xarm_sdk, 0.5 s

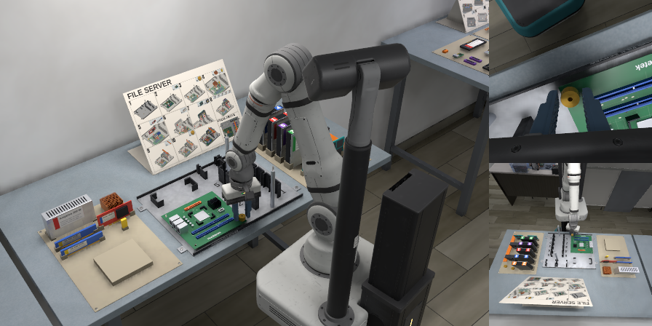R 383 23 34, 0 0 -100, 40 92 0, 28. Base. Camera -563 945 1208, 57 -57 -59, -71 -70 -1
arm.set_servo_cartesian([382.8, 22.9, 33.8, 179.9, -0.3, 156.5])
arm.set_gripper_position(215)
base.move(0.0, 0.0, 0.0)

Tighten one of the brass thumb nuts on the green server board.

arm.set_servo_cartesian([382.6, 22.5, 34.3, 179.9, -0.2, 115.8])
arm.set_gripper_position(130)
